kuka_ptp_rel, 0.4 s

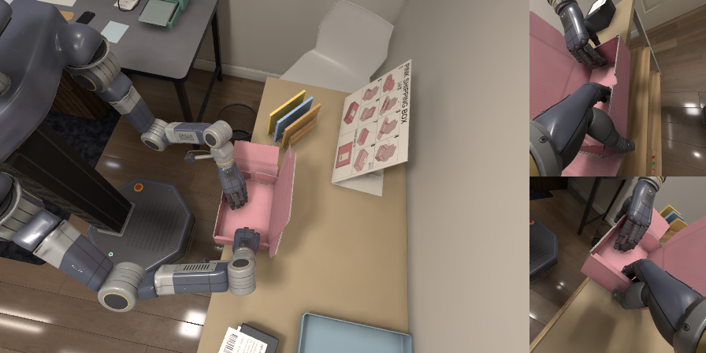R joints 19 59 -43 51 72 -94 -80, 567 -122 810, 0 -1 -100, -12 99 -1, 5, tips 15 47 121, 21 68 124, 4 68 123, -12 69 121, -28 73 109. L joints -7 25 -4 95 25 -94 -39, 482 58 800, -1 5 -100, -55 83 5, 96, tips 16 9 123, 21 -106 124, 4 -105 125, -13 -107 122, -28 -104 102. Torso joints 507. Base. Camera 612 -302 1753, -2 42 -91, 98 19 7

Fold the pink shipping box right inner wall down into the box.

R: GRIP(0.2)
R: SET_thumb({thumb_x 0.6, thumb_y 3.0, thumb_z -0.2})
R: SET_index({index_x 0.5, index_y -3.0, index_z -1.3})
R: SET_middle({middle_x -0.3, middle_y -3.5, middle_z -0.3})
R: SET_ring({ring_x -0.1, ring_y -6.7, ring_z -1.7})
R: SET_little({little_x -0.3, little_y -1.6, little_z 0.0})
L: SET_middle({middle_x 1.1, middle_y -3.0, middle_z -1.3})
